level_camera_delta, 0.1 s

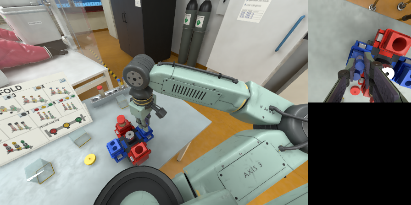R -36 394 254, 0 100 1, -57 0 -82, 16. Base. Head -17 46. Camera 549, 0 72 70, 100 0 0

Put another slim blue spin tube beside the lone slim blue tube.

R500501500500500500514 B500500500 E500500
